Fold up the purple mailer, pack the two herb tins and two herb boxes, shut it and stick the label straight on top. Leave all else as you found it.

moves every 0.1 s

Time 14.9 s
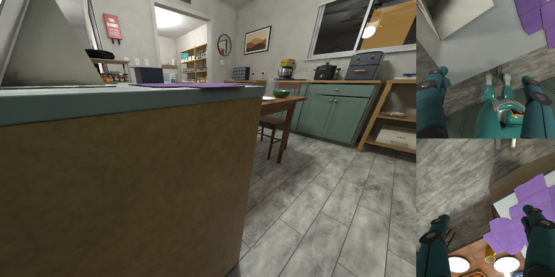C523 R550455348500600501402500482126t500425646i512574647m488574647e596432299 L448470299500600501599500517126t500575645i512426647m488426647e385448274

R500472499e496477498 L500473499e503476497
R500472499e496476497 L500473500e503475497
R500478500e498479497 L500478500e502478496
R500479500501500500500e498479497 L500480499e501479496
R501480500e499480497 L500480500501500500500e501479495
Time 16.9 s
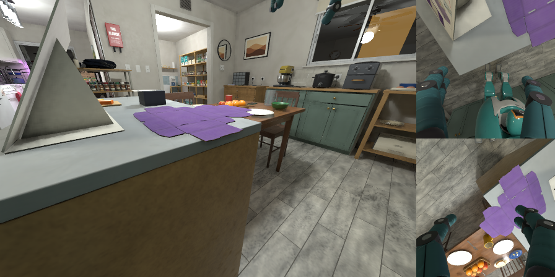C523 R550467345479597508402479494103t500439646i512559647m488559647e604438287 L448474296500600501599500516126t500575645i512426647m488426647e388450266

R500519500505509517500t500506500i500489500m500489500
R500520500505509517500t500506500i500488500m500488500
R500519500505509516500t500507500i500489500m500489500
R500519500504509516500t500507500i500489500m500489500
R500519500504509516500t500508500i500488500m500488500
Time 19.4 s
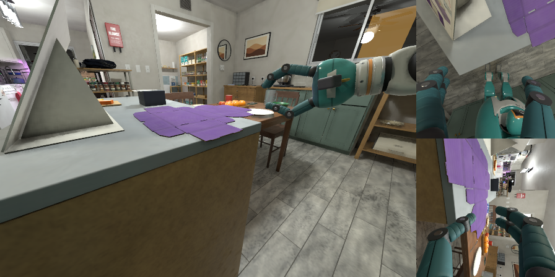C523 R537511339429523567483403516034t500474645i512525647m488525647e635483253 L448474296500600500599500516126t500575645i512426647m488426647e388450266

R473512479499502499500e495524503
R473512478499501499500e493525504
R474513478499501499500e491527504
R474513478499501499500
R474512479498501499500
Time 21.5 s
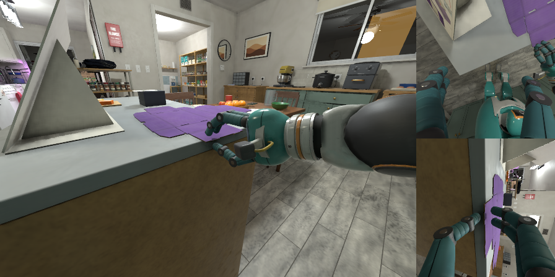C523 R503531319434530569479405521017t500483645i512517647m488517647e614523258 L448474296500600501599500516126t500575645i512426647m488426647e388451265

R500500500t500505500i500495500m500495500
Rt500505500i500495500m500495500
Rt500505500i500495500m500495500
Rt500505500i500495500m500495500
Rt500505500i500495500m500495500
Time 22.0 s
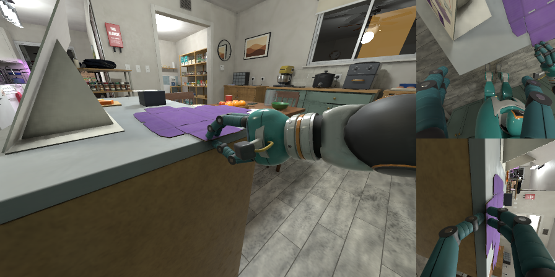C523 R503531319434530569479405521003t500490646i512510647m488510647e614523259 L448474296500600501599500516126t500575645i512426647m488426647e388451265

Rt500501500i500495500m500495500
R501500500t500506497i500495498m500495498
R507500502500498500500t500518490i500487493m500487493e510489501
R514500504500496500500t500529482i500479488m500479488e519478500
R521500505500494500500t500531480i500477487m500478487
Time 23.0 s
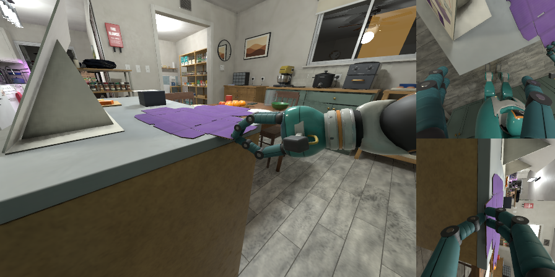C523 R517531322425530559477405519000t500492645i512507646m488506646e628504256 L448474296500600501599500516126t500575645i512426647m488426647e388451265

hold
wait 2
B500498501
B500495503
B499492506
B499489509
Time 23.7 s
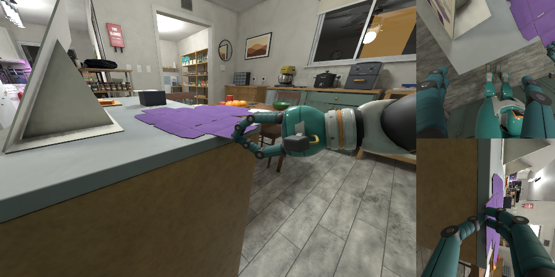C523 R517531322425530559477405519000t500492645i512507646m488506646e629504256 L448474296500600501599500516126t500575645i512426647m488426647e388451265

B499486511
B499483513
B498480515
B498477517
B498474519
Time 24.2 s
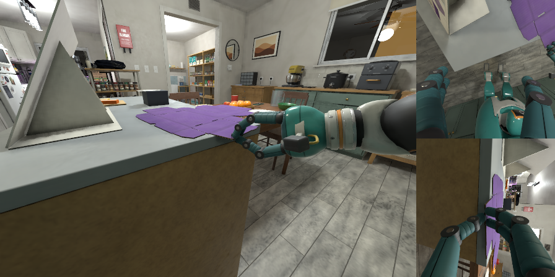C523 R517531322425530559477405519000t500492645i512507646m488506646e629504256 L448474296500600501599500516126t500575645i512426647m488426647e388451266

B498472521
B498470523
B498468525
B498466526
B498465527
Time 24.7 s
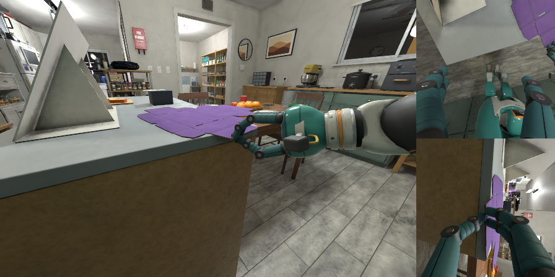C523 R517531322425530559477405519000t500492645i512507646m488506646e629504256 L448474296500600501599500516126t500575645i512426647m488426647e388451266

B498464527
B498463528
B498462529
B497461529
B497462529
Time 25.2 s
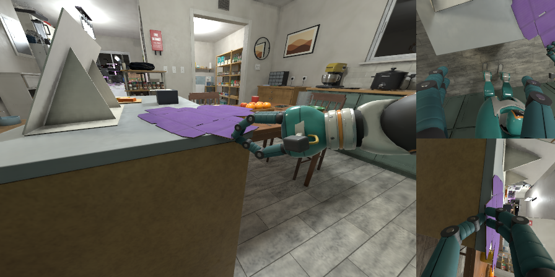C523 R517531322425530559477405519000t500492645i512507646m488506646e628504256 L448474296500600501599500516126t500575645i512426647m488426647e388451265

B498462529
B498462529
B498463528
B498464527
B497465526
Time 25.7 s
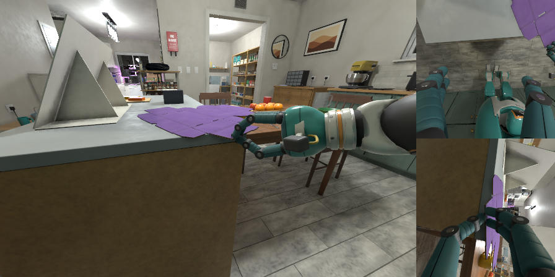C523 R517531322425530559477405519000t500492645i512507646m488506646e628504256 L448474296500600501599500516126t500575645i512426647m488426647e388451265

B497467525
B498469524
B498470523
B498472521
B499475519
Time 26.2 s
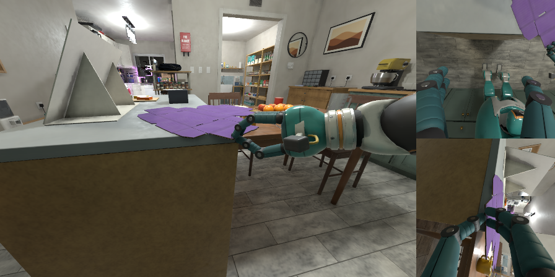C523 R517531322425530559477405519000t500492645i512507646m488506646e628504256 L448474296500600501599500516126t500575645i512426647m488426647e388451265

B499478517
B498481514
B498484512
B499487510
B499489508
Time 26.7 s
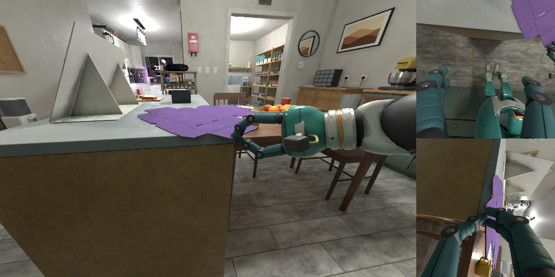C523 R517531322425530559477404519000t500492645i512507646m488506646e628504256 L448474296500600501599500516126t500575645i512426647m488426647e388451266

B500492506
hold
hold
hold
hold
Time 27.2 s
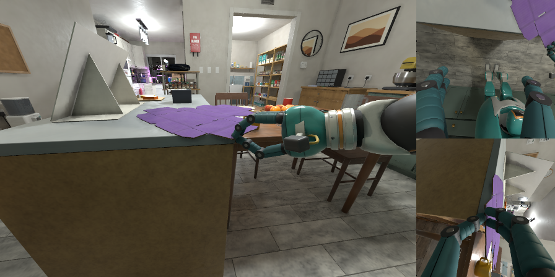C523 R517531322425530559477405519000t500492645i512507646m488506646e629504256 L448474296500600501599500516126t500575645i512426647m488426647e388451265

hold
R508500498500497500500 L499503506503499495500t500497500i500503500m500503500e490499490
R517500496500494500500 L497507511506499489500t500488500i500512500m500512500e481499480
R520500495500493500500 L496508512508499487500t500488500i500512500m500512500e478504477
R520500496500492500500 L497508513508499487500t500490500i500511500m500511500e481509480
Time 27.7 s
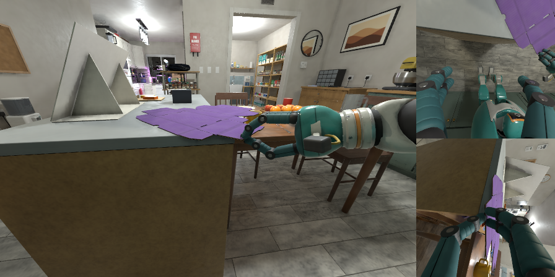C523 R523531320421529554476404517000t500492645i512507646m488506646e633496253 L448477300513599508597486517112t500565646i512436647m488436647e382451259

R522501497499491500500 L497508514507499487500t500493500i500511500m500511500e482512481
R522501497499491500500 L497508514507499487500t500494500i500511500m500511500
R522500497500490499500 L497509513508499487500t500494500i500511500m500511500
R521499498500490499500 L497508512508499487500t500494500i500511500m500511500
R520501499500490500500 L497509513507499487500t500493500i500511500m500511500
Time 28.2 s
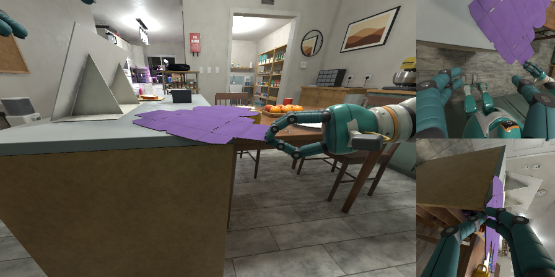C523 R535531318413530539473405512000t500492645i512507646m488506646e636481251 L447481307537590522590459515087t500556646i512451647m488451647e373458249

R519501501500489500500 L497509513508499487500t500492500i500511500m500511500
R518500503500489500500 L497508513508499487500t500491500i500505500m500505500
R516500504500489500500 L497509513507499487500t500491500i500504500m500504500
R513501505500489499500 L497510513507498487500t500491500
R510500506499489499500 L497509514508498487500t500500499i500503500m500503500
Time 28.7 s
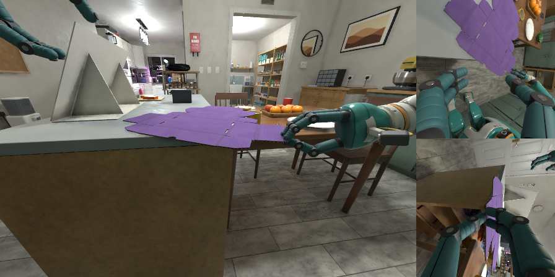C523 R544531320407529520471404506000t500492645i512507646m488506646e635476254 L446485315557574534577436510066t500543646i512461647m488461647e367466239

R508500508499489500500 L497510515508499487500t500489498i500512498m500512498
R506501509500489500500t500530479i500478488m500479489 L497511516507499486500t500498500i500502500m500502500
R503501510500489499500 L496512518507499486500t500486499i500508499m500508499
R501500512500489499500 L495514520508499487500t500501501i500494501m500494501
R498500513500489500500 L494516523507499489500t500502500i500495500m500495500
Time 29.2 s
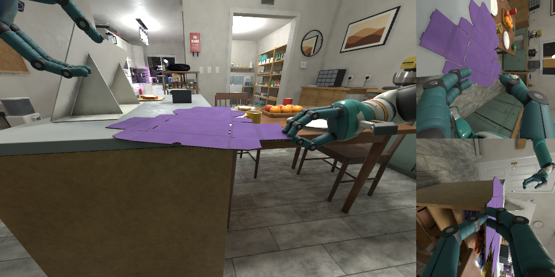C523 R547531324405530500470405500000t500493645i512507646m488506646e631482263 L444491325573552545558418501049t500534645i512468646m488468646e366477235

R496501513499490500500 L494517524505499491500
R495501513500491499500 L494517524504499493500
R495500513500491499500 L494516523503499496500
R494500513500491500500 L493516523
R493501512500492500500 L493515523
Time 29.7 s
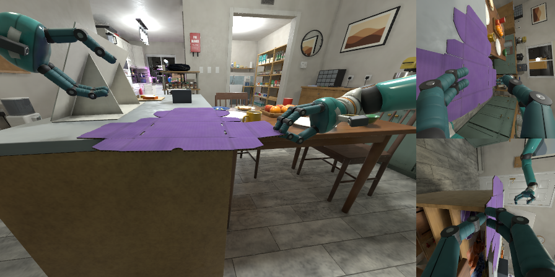C523 R545531331406529483471404495000t500493645i512507646m488506646e622489274 L441500338577541549548413496060t500539645i512462646m488462646e370490240

R492500511500492500500 L493515523
R493500510500493499500 L494514521500500500500
R496501506 L496509512
hold
R499500500500500500500
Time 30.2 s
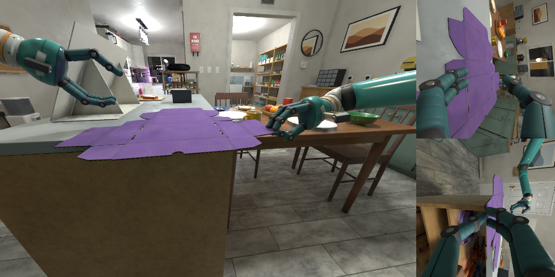C523 R542531335408530474471405492000t500493645i512507646m488507646e616492281 L438505347578541548548413496060t500539645i512462646m488462646e375494246

hold
R500500500 L500501500
R500500500
hold
Rt500516492i500488495m500489495
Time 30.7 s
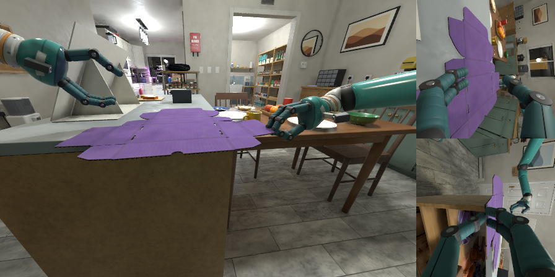C523 R542531335408529474472404492000t500493645i512507646m488507646e616492281 L438505347577541549549413496060t500539645i512462646m488462646e374494246

Rt500501500i500499500m500499500
Rt500499500i500501500m500501500
Rt500498500i500503500m500502500
Rt500497499i500504500m500504500
Rt500492499i500509500m500508500
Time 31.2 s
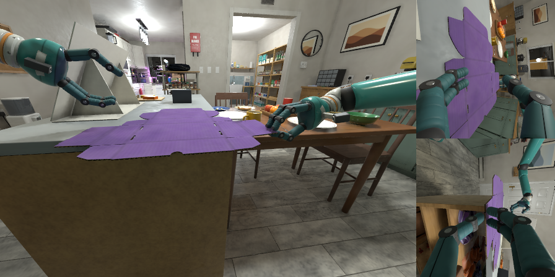C523 R542531335408530474471404492005t500489645i512511646m488510646e616492281 L438505347577541549549413496060t500539645i512462646m488462646e374494246

Rt500483500i500516500m500517500
Rt500477500i500522500m500523500
Rt500473500i500527500m500527500
Rt500481500
Rm500512500
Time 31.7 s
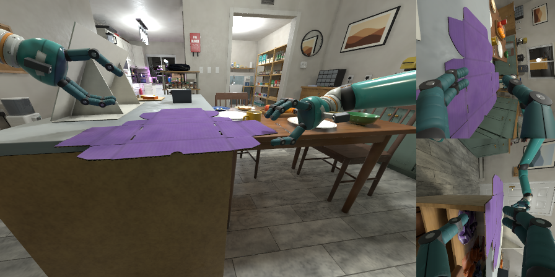C523 R542531335408530474471405492061t500460645i512538647m488538647e616492281 L438505347577541549549413496060t500539645i512462646m488462646e374494246

hold
hold
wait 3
R502500501
R505498502
R510496503
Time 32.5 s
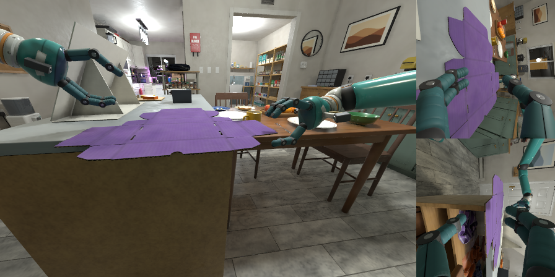C523 R543531335408530474471405492069t500456645i512543646m488542647e616492281 L438505347577541549549413496060t500539645i512462646m488462646e374494246

R515495504
R515486504
R510470503
R505459498501500497500
R503456490501500492500 L500500500
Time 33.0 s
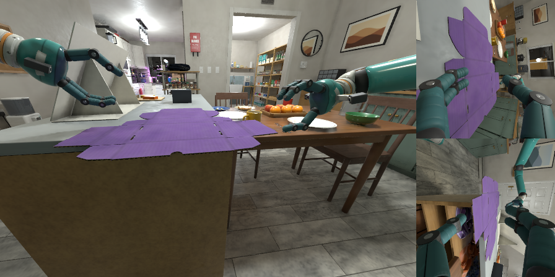C523 R549519336409531474470405492069t500456645i512543646m488542647e619484280 L438505347577541549549413496060t500539645i512462646m488462646e374494246

R502455485502500489500
R501455483502500487500
R501466486501500489500
R501485494
R500497499500499499500
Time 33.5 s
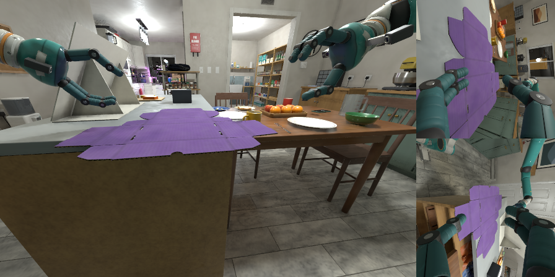C523 R550500329416549476452413490069t500456645i512543646m488543647e625468274 L438505347577541549549413496060t500539645i512462646m488462646e375494246

hold
R500500500500500500500
hold
hold
R496499501501500502500
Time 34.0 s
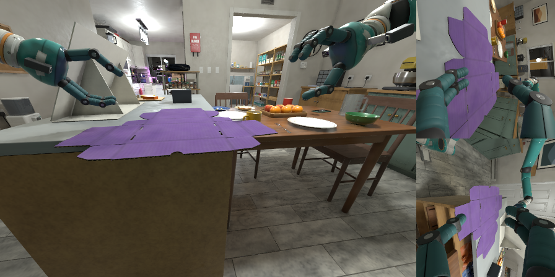C523 R550500329416549475452413489069t500456645i512543646m488543647e625468274 L438505347577541549549413496060t500539645i512462646m488462646e374494246

R490497502502500504500
R484495503503499506500e497502504
R477491503504499508500e495500507
R470487504504500511500e494502508
R466485505505501513500e494504508
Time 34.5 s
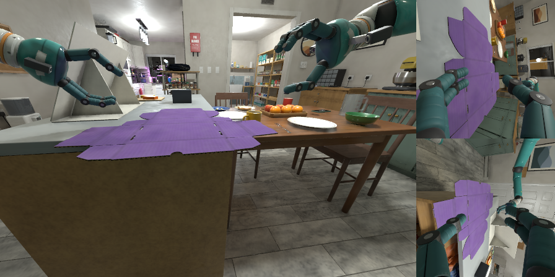C523 R541496331412541477462409484069t500456645i512543646m488543647e623469276 L438505347577541549549413496060t500539645i512462646m488462646e374494246

R461482505506501514500e492505510
R456479504506502516500e490505512
R453476504506503517500e488505514
R452475504505504517500e487506514
R450473503504505517500e485505515
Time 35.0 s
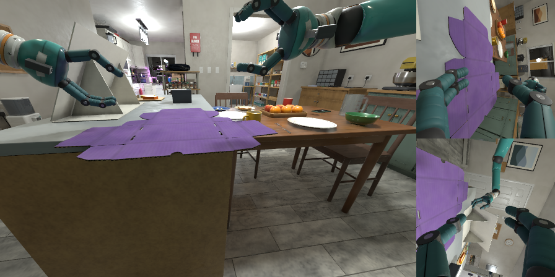C523 R514483334402512484492404474069t500456645i512543646m488543647e617472283 L438506347577541549549413496060t500539645i512462646m488462646e375494246

R449473501502506516500e483504516
R449477500501508514500e482504516
R449480499500509511500e481503516
R451484499498510508500e479502516
R453489499497511504500e478501516
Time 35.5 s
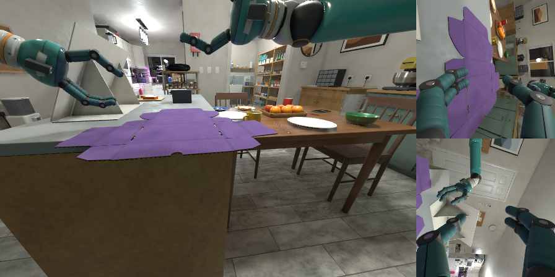C523 R489471334401490496510404472069t500456645i512543646m488543647e606474293 L438506347577541549549413496060t500539645i512462646m488462646e375494246

R457495500496512500500e479499514
R464501503496513496500e481498512
R471504506496514492500e481496511
R477509509495514489500e484496509
R483511508496514487500e485494508
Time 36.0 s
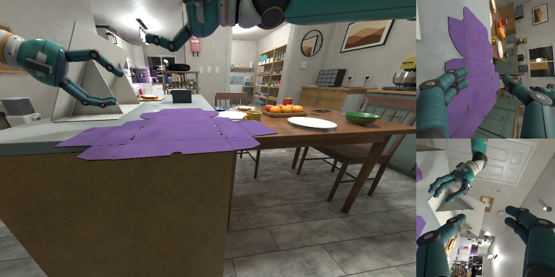C523 R467471337403500523495402479069t500456645i512543646m488543647e595472300 L438506347577541549549413496060t500539645i512462646m488462646e374494246

R487516505496513484500e485494507
R492519503496512482500e485494507
R496521498496510481500e486493506
R499524493496508479500e485493506
R503523490496506478500e485492505
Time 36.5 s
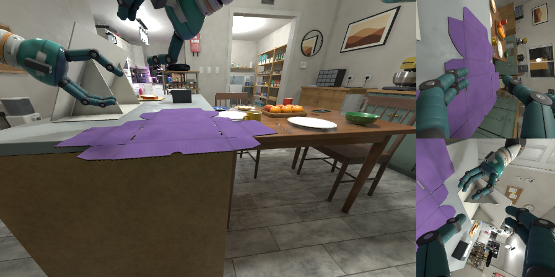C523 R464483337415534541459409490069t500456645i512543646m488543647e587469303 L438505347577541549549413496060t500539645i512462646m488462646e374494246

R506524486496504477500e485492505
R510523483497503476500e486492505
R514522480497501476500e486492504
R516519479497499476500e487492503
R518516479498498477500e487492503
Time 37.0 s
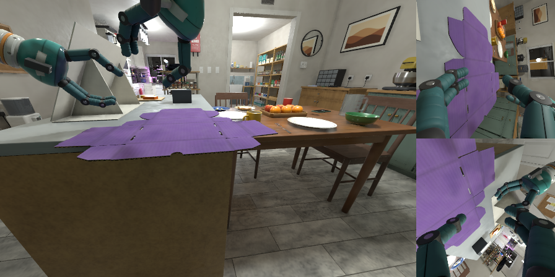C523 R469495329437566541427432497069t500456645i512543646m488543647e580465305 L438505347577541549549413496060t500539645i512462646m488462646e375494246

R520515479498497477500e487493503
R521512479498497478500e488494503
R521508481498497480500e489493502
R520506483498496481500e490494502
R519504485499495483500e491494501
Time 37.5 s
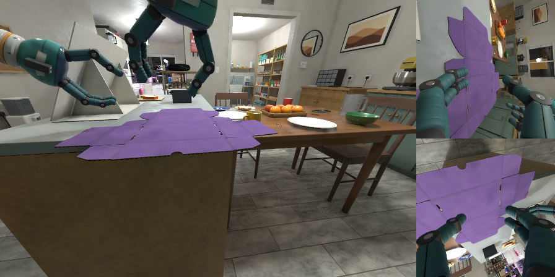C523 R483503316469589535405470492069t500456645i512543646m488543647e574461307 L438505347577541549549413496060t500539645i512462646m488462646e374494246

R517502487499496485500e492495501
R516501489499497487500e493496501
R513501491500497489500e494497501
R510500493500497492500e495498500
R507499495499498494500e497498500
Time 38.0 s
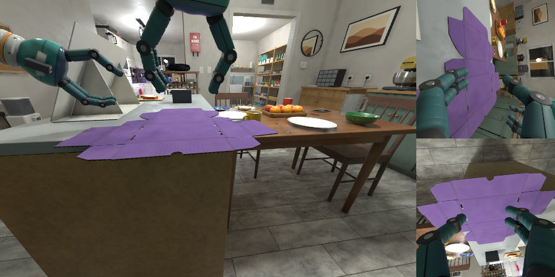C523 R491503310488594533401492485069t500456645i512543646m488543647e571459307 L438505347577541549549413496060t500539645i512462646m488462646e375494246

R504500497
R502500499500500499500
hold
hold
hold
R500511500 L499507515500498500500
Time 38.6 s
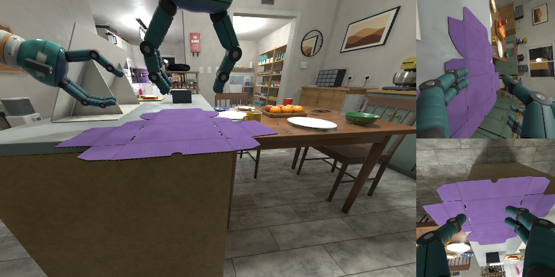C523 R493503310490594532401495485069t500456645i512543646m488543647e571459307 L438506347577541549549413496060t500539645i512462646m488462646e375494246

R500521499 L498513530501497501500
R501525500 L498516535501497501500
R502524500500499500500 L497513532
R501524498 L496511529501498500500
R501522498 L496509525
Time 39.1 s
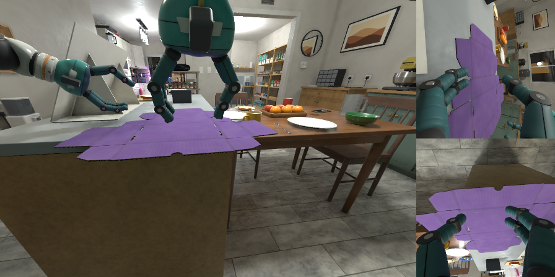C523 R493516309490594532401495484069t500456645i512543646m488543647e572467307 L437513364575540552549413496060t500539645i512462646m488462646e385497259

R501514499 L498506515
hold
hold
hold
R500500500500500499500
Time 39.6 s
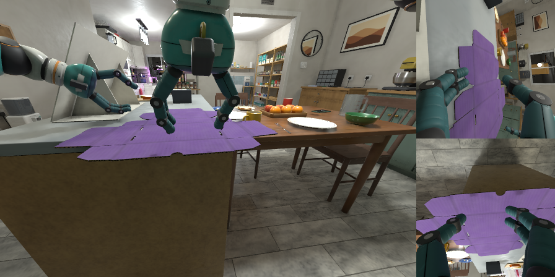C523 R493519309490594532401495484069t500456645i512543646m488543647e572469307 L436514367575541553550413497060t500539645i512462646m488462646e388497262

hold
R499507500 L499501500
R499521500 L498502499
R500528500 L498502499500499500500
R500524500 L500501500
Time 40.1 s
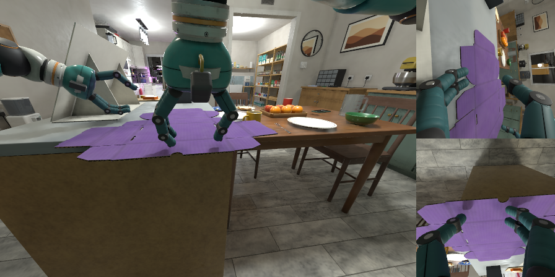C523 R493527309491594532401496484069t500456645i512543646m488543647e571473307 L436515367574541553550413497060t500539645i512462646m488462646e387497261

R500518500
R500517499 L502500500
R500514500 L504500501
L506500501
L515499502
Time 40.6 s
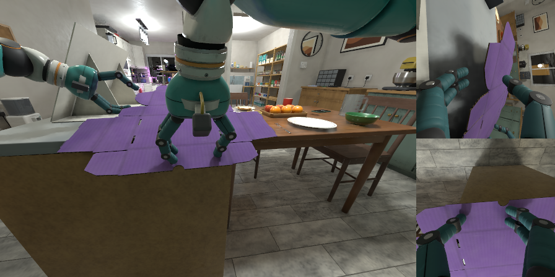C523 R493535309491594532401496484070t500456645i512543646m488543647e571478307 L437515368574541554550413497060t500539645i512462646m488462646e388498261

L529500505
L538500507
L540500507
R500493500 L531500505
R500481500 L514500502
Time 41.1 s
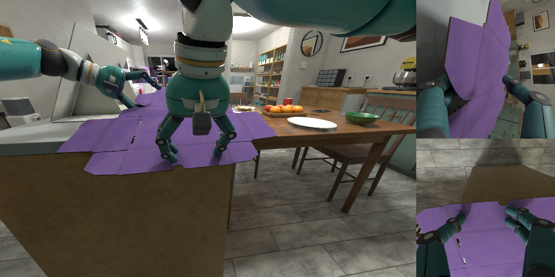C523 R493534309491594532401496484070t500456645i512543646m488543647e571477307 L455515370574541553550413497060t500539645i512462646m488462646e394498266

R500470506
R499465515501500500500
R501471528503500501500
R507484540505500502500e515488497
R511493546507500502500e519494496
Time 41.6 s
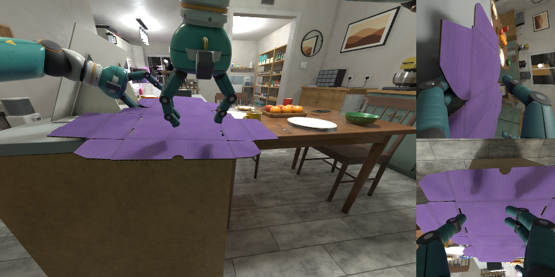C523 R494519321489593536401495484070t500456645i512543646m488543647e575469307 L456515370574540554550413497060t500539645i512462646m488462646e394498266

R514498548508501502500e519499496
R513507543508501502500
R510518535507500502500
R506521522
R503518509502500501500
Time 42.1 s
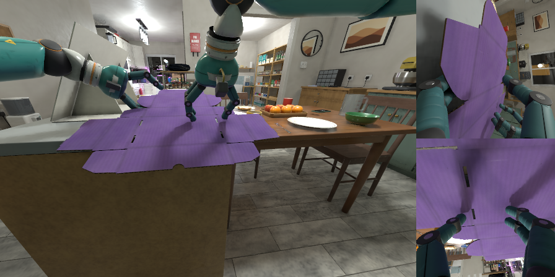C523 R500524342487587547402494484070t500456645i512543646m488543647e582472305 L456515370574541554550413497060t500539645i512462646m488462646e394498266

R500513502
R500512499
R501514499
R501516499 L500499501i500502501
R501515498i500500501 Lm500503500
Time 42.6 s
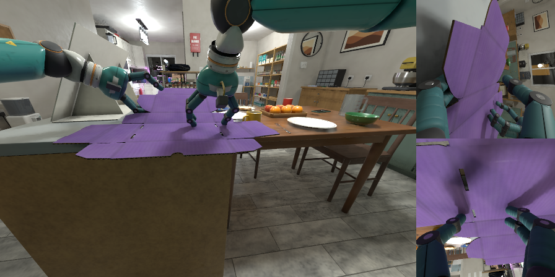C523 R500528343485586548402492484070t500456645i512543646m488543647e583475305 L456515370574540554549413497062t500539645i512461646m488459647e394498266

Ri500500502
Rt500500501 Lm500504500
Li500502500m500505500
hold
R501515499i500501502 L500496497502504502500t500495500i500501499m500501500
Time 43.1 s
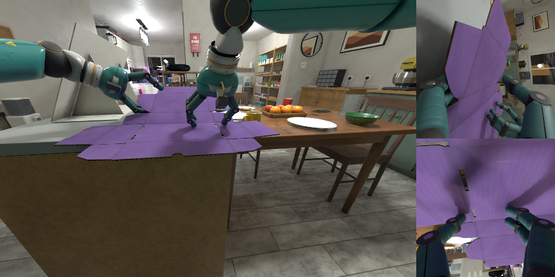C523 R500528343485586549402492484070t500456645i512542646m488543647e583475305 L456515370574540554549413497061t500539645i512462647m488460647e394499267

R501516499 L500492491506512504500i500500499m500499500
Rt500501501 L500490486509517506500t500495500
R501516499 L500489484510518506500t500495500
L500489480514517509500t500495500m500500499
L501489473522516513500t500498500i500502500m500502500
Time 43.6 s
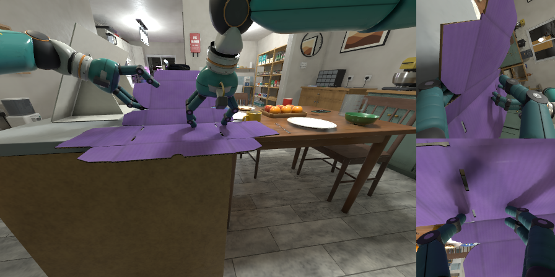C523 R500528343486586549402493483070t500456646i512543647m488543647e582475305 L456510362583540539554423466057t500532645i512461646m488456647e393498266

L501491467527515513500t500489497i500511499m500511499
Ri500502501 L501494466527513512500t500478493i500520497m500522498
L501500468525512509500t500470488i500526494m500529495
L502505471523510505500t500479490
L502507476519508503500t500517506i500495503m500505501
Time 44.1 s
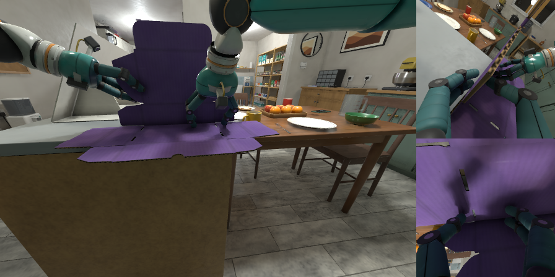C523 R500528343486586549402493483070t500456646i512543647m488543647e582475305 L457508344584536540552462424008t500504636i512484642m488474645e382504252

L502507481515506502500m500498502
Rt500501500 L501505495504502500500t500526509m500497502
L497500515488496498500t500510502m500499501
L491499529481494500500
L485502532484495503500
